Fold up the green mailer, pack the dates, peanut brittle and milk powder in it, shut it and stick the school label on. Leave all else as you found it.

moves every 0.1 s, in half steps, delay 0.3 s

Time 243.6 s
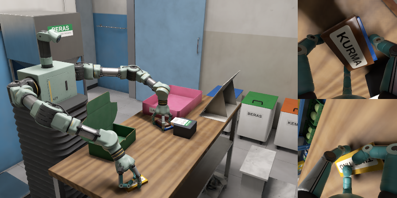C523 R489703480553580471430560538009t500500647i516509608m484509608e394625495 L524704623500600500584500555095t500557647i549472646m455473646e474629672

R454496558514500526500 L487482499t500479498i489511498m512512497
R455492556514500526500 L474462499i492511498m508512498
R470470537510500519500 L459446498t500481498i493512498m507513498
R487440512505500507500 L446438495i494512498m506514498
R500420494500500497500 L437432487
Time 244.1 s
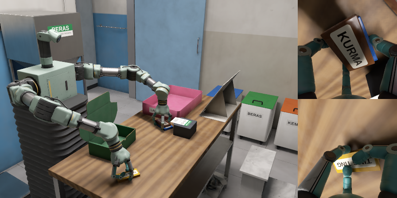C523 R478704493536591480420541544009t500500647i516509608m484509608e394618495 L523703623500600500584500555078t500556647i536476646m466476646e474629672

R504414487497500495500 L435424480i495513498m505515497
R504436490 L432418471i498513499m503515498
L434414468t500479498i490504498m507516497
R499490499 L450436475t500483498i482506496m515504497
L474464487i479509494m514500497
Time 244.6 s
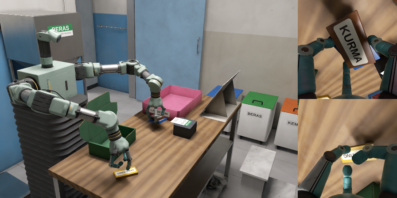C523 R477690495533593482419538544009t500500647i516509608m484509608e392609495 L511689621501600500584499555068t500550646i533482645m467481645e472621680

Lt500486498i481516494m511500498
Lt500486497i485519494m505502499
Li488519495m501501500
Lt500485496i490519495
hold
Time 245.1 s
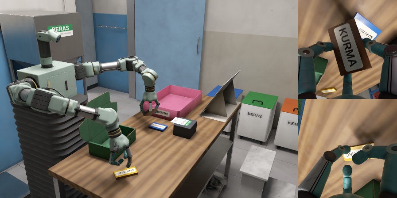C523 R477688495533593482419538544009t500500647i516509608m484509608e392607495 L504679617500600500584500555049t500542647i527475645m483491642e472615680

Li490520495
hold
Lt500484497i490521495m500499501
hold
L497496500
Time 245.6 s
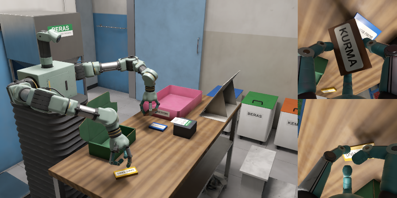C523 R477688495533592482419538544009t500500647i516509608m484509608e392607495 L504679617500600500584500555049t500542646i528476646m483491642e472615680

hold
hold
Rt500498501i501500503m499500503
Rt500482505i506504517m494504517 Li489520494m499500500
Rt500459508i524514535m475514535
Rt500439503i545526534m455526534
